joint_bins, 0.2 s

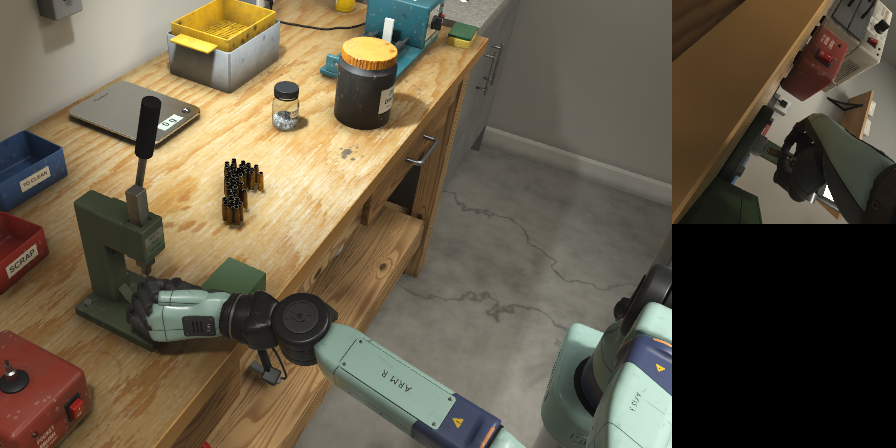R joints 9 89 -92 90 -20 -22 22, 352 -668 69, -42 -90 -11, 91 -42 0, 0, tips 18 35 107, 19 55 108, 6 45 66, -10 42 59, -21 41 53. Camera 822 -208 732, -71 -29 -64, -45 89 9

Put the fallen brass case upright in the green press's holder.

131 152 114 128 158 127 128 0 128 128 128 128 128 128 128 128 128 128 128 128 128 128 128
